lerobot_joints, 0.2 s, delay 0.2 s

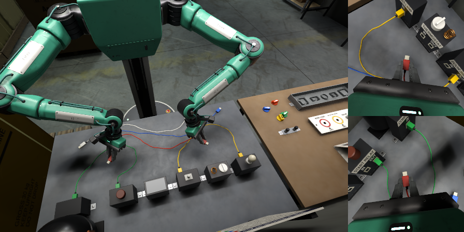R joints 77 35 -107 108 45 -87 -55, 571 -196 94, 38 -34 -86, -66 -75 0, 17. L joints 76 41 -104 106 44 -83 -62, 595 252 97, 37 34 -87, 67 -74 0, 17. Torso joints 727. Base. Camera 921 24 831, -56 14 -82, 25 97 -1
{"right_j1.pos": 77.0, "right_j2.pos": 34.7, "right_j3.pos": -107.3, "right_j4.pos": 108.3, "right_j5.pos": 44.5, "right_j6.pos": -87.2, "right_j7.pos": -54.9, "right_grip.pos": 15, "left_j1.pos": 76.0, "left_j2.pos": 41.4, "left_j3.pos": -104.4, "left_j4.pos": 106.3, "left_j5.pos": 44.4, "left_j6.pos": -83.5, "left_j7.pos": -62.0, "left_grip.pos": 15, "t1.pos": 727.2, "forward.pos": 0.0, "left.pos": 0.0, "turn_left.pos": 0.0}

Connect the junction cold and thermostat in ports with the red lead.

{"right_j1.pos": 78.4, "right_j2.pos": 23.9, "right_j3.pos": -108.0, "right_j4.pos": 100.1, "right_j5.pos": 44.3, "right_j6.pos": -80.7, "right_j7.pos": -66.4, "right_grip.pos": 0, "left_j1.pos": 78.2, "left_j2.pos": 45.9, "left_j3.pos": -106.5, "left_j4.pos": 104.5, "left_j5.pos": 42.8, "left_j6.pos": -70.6, "left_j7.pos": -80.2, "left_grip.pos": 0, "t1.pos": 727.2, "forward.pos": 0.0, "left.pos": 0.0, "turn_left.pos": 0.0}
